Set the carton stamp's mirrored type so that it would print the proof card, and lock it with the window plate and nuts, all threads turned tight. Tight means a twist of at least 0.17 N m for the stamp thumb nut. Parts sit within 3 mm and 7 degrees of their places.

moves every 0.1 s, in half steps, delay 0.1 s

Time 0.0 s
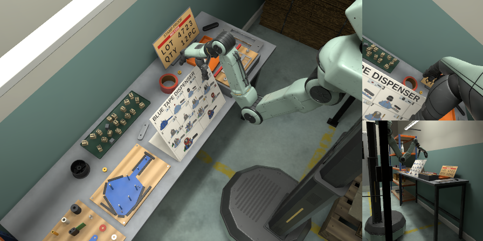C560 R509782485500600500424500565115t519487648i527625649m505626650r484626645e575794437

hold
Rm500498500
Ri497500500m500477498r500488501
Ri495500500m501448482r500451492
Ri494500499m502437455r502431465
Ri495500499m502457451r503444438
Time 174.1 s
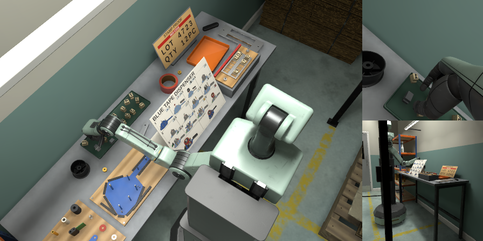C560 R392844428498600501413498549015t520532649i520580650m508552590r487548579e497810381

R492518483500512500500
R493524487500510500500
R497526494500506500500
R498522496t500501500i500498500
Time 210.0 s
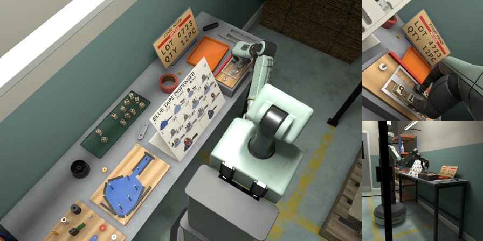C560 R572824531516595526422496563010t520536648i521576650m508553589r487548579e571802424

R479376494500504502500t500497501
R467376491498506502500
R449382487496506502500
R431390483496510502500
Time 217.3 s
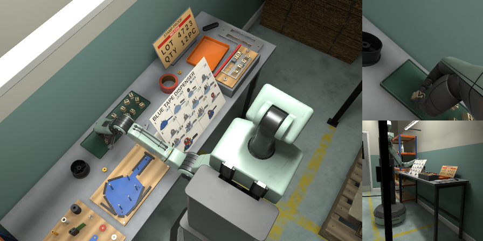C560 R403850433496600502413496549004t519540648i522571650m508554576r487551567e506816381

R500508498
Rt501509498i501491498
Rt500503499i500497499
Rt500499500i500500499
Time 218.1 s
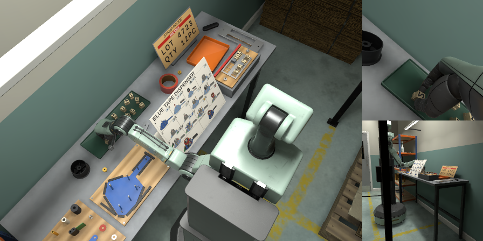C560 R403851433495600502413495549007t519538648i521573650m508554576r487551567e507816381

Ri500501500
Ri500502500m500500502r500499501
R500494500i499502500m500499506r500498506
R500486500i499502500m500499504r500497508
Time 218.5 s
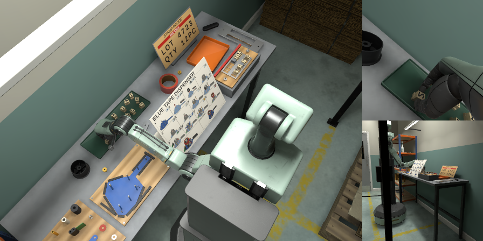C560 R403851433495600502413495549009t519536648i521574650m508554576r487551568e507816381

R502478500m500499507r500498508
R502474500500502500500t501498501i500502500m500501505r500500506
R500480500500514500500t500497501i499503500m500502505r500500504
R500492498500530498500t500497500i500503500m500500503
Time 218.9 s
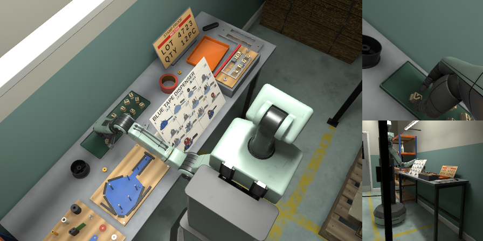C560 R403848433495600502413495549010t519536648i521577650m508553583r487548577e506816381

R500496498500550498500m500500502
R500492498500562498500m500500502
R500492498500568498500m500500502
R500494498500572498500
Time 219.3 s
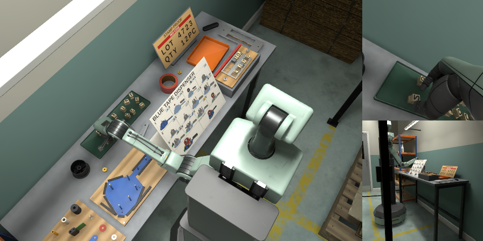C560 R403845433497600502435496576015t519533648i521580650m508554587r487548579e503815377

R500492498500574498500m500499501
R500492498500576498500
R500492498500576498500
R500492498500576498500
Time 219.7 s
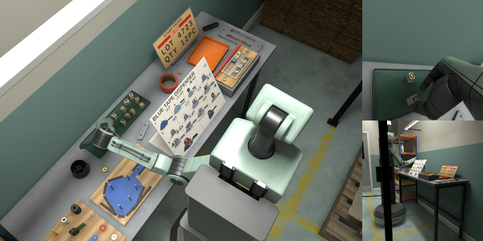C560 R403844433499600503486497599015t519533648i521580650m508553589r487548579e492808375

R500492498498570498500
R500496498498562498500
R502504500500544498500
R502510500500524498500
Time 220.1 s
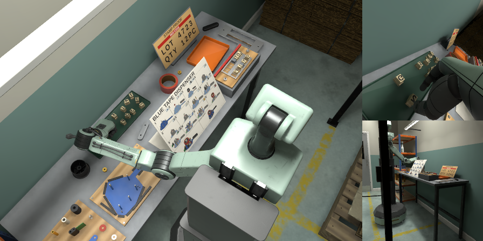C560 R403843432500600502538498592015t519533648i521580650m508553589r487548579e478793376

R500508498498512500500
hold
R500500500500500500500
hold
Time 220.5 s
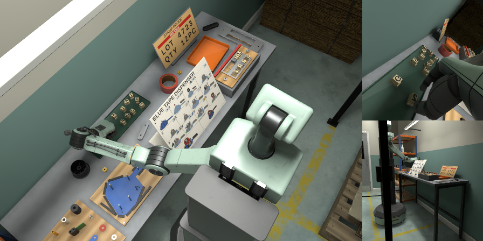C560 R404844432501600502549498587015t519533648i521580650m508553589r487548579e474788378

hold
R500506502500498500500
R498514502500496500500
R498518502500496500500
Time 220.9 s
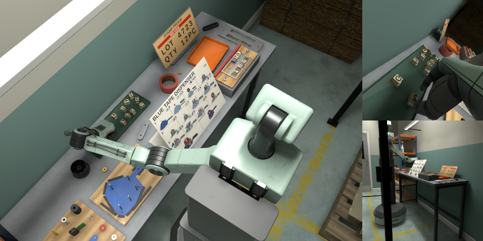C560 R403845433501600502548498587015t519533648i521580650m508553589r487548579e474788378

R498520502500496500500
R498518502
R500516500i500499500
R500512500t500504500i500495500
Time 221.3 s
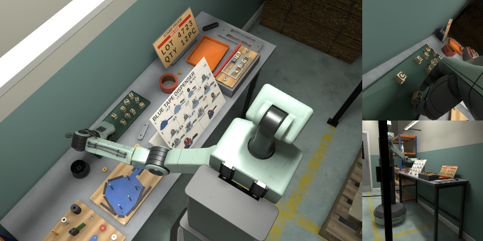C560 R403850433501600502546498589015t519533648i521580650m508553589r487548579e474788378

R500508500
R500504500t500504500i500495500
Rt500503500i500496500
Rt501500500i500498499
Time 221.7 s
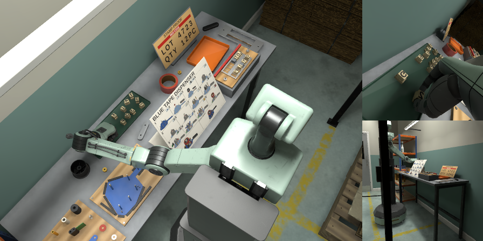C560 R403851433501600502546498589009t519536648i521575650m508553589r487548579e474788378

Rt500505499i501494498m500500499r500500499
R500498500t501510497i502490497m500500496r500500496
R500480500t501512497i502489497
R500456500t501512497i502488497m500500496r500500496
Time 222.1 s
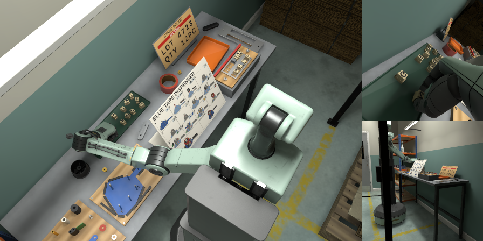C560 R403851433501600502546498589007t520537648i521574650m508553588r487548578e474788378

R508430505m500500496r500500497
R515410510502496500500m500500496r500500497
R526408517502494500500m500500496r500501497
R540420524500492500500
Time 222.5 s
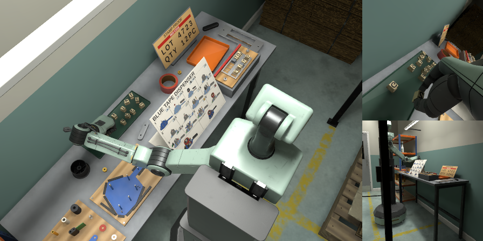C560 R405834434500600503545497589007t520537648i522573650m508553582r487548573e476790378

R547430529500490500500m500500496r500501497
R557436536500488502500
R568440545502486502500m500501497r500501497
R577446550502482502500
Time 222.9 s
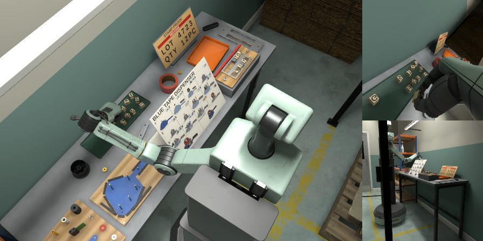C560 R416818442498600503537498593007t520537648i522573650m509553577r487550569e482797381

R589450557502480502500
R598454562502480502500r500502499
R602460565502478504500
R602462567502476502500
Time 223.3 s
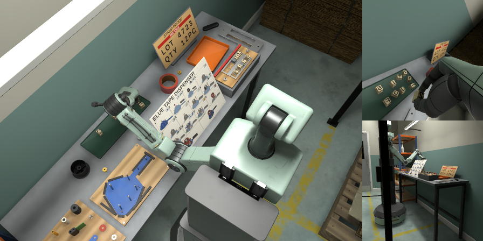C560 R433809453495600504524498597007t520537648i522573650m508554576r487551567e493804387

R599464569500478500500
R597464568500478500500
R597464570500476498500
R597464572502476498500
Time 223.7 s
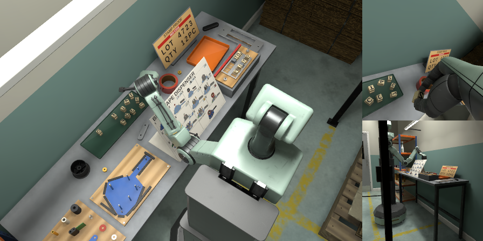C560 R458799470493600503504497600007t519537648i522573650m508554576r487552567e505808398

R597464572502478498500
R597464572500476496500
R595466572500476496500
R595464572502476496500
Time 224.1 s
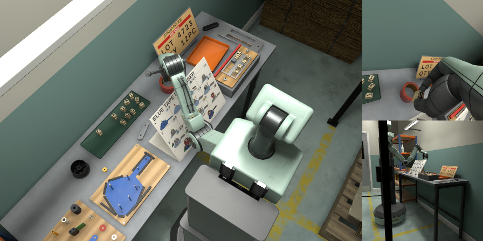C560 R479792487495600502485497599007t519537648i522573650m508554576r487552567e516805411

R597464570502476496500
R600464567502476496500
R602464563502476496500t502512497
R605462557502476498500
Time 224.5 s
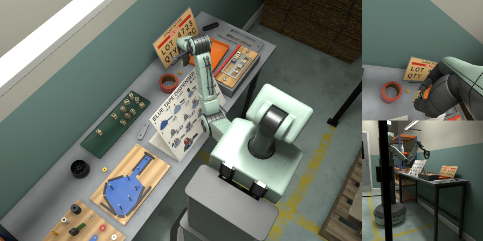C560 R498785500497600503468497595007t519537648i522573650m508554576r487552567e530799425

R607462553502476498500
R609462550502474498500
R612460544500474500500
R613462538500476500500
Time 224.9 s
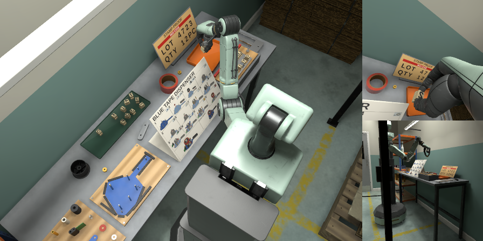C560 R522776513499600503450496587007t520537648i522573650m508554576r487552567e547789437

R615464536500476500500
R613478532500476500500
R608506527500478500500
R596542524500482500500
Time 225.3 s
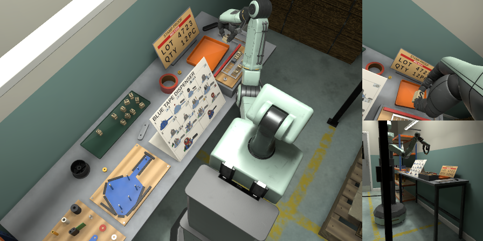C560 R550770522498600502433497574007t520537648i522573650m508554576r487552567e565777444

R576578520500484500500
R557602516500488500500
R539616512500492498500
R527622507502496498500
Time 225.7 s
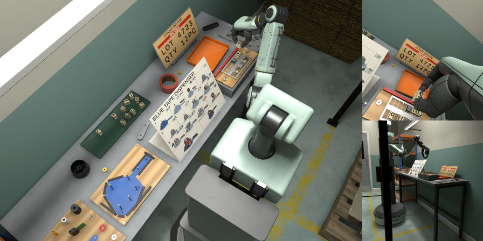C560 R566788526498600501425498566007t520537648i522573650m508554576r487552567e576778441

R518624504502498500500
R512622503500498500500
R506616501
R502602500502500498500
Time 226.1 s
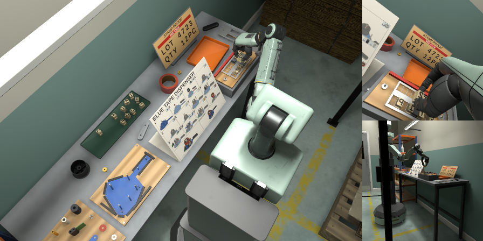C560 R569812527497600501423498564007t520537648i522573650m508554576r487552567e577788435

R500576500
R498548498
R498522498
hold
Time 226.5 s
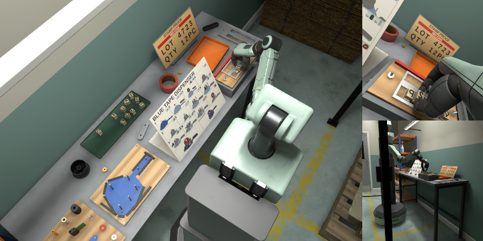C560 R569829527498600501423498564007t520537648i522573650m508554576r487552567e576794431

hold
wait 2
R500500500
R500502500498498500500
R500506500
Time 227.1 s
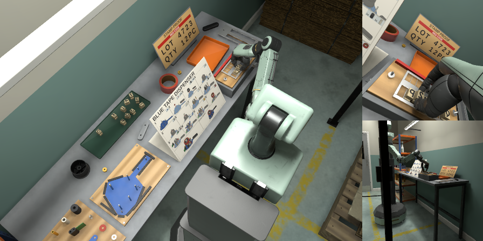C560 R569830527498600501423498564007t520537648i522573650m508554576r487552567e575794430

R500508500
R500510500
R500508500
R500506500
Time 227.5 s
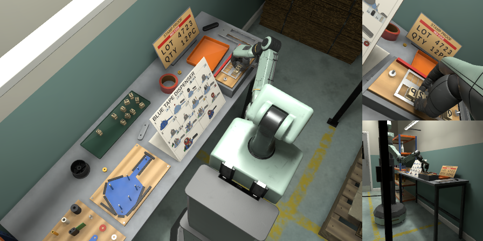C560 R569832527498600501422498563007t520537648i522573650m508554576r487552567e575794431

R500506498
hold
R500500500
hold
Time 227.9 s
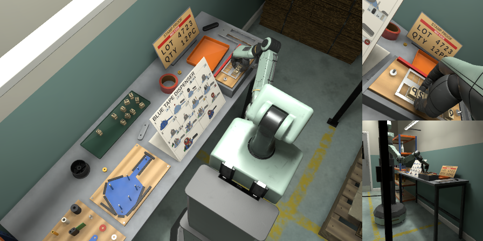C560 R569833527498600501422498563007t520537648i522573650m508554576r487552567e575794430

Rt503512497i501489497
Rt502509498i501492498
Rt500503499i500497499
Rt499500500i501500500
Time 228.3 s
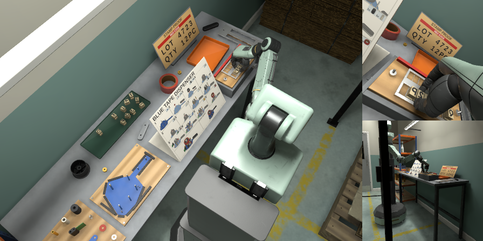C560 R569833527498600501422498563007t521538648i521574650m508554576r487552567e575794431

Rt499499500
Rt500499500i500501500
Rt500499500
Rt500497500i499503500
